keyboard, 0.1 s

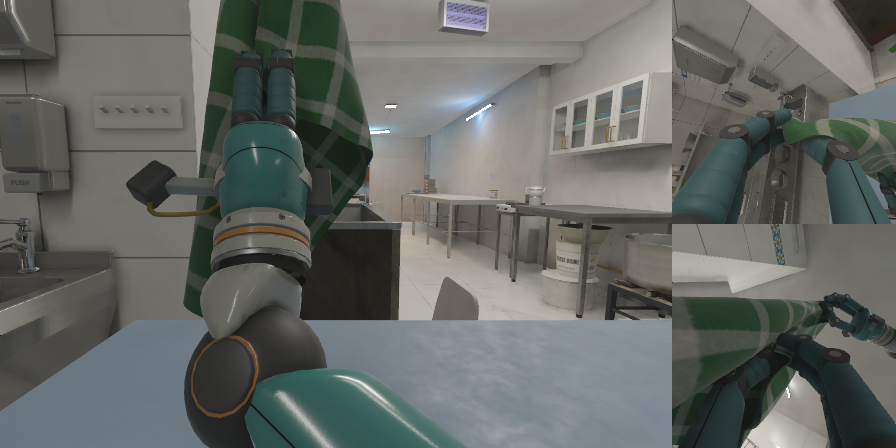R -58 -91 296, -8 -82 57, 14 -57 -81, 0, tips 0 -4 146, 12 1 146, -12 5 148. L -73 -334 327, -64 36 69, 56 82 10, 0, tips 0 7 146, 12 0 147, -12 -3 146. Base. Head 0 7. Camera 1109, 0 12 99, 100 0 0

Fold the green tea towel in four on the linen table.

-
